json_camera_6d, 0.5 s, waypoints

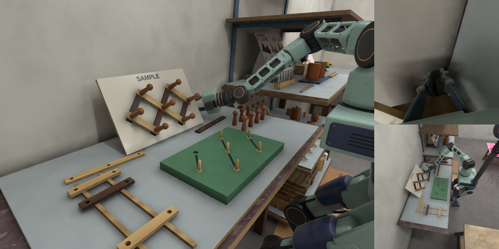R -25 -80 1033, -90 16 40, 35 81 47, 21. Base. Camera 1073, 0 -93 -36
{"arm": {"position": [-0.025, -0.080, 1.033], "rotation": [0.245, -0.567, 0.786, 0.353, 0.808, 0.472], "gripper": 0.021}, "base": [0.000, 0.000, 0.000]}

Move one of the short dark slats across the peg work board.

{"arm": {"position": [-0.028, -0.078, 1.035], "rotation": [0.265, -0.546, 0.795, 0.354, 0.822, 0.446], "gripper": 0.000}, "base": [0.000, 0.000, 0.000]}
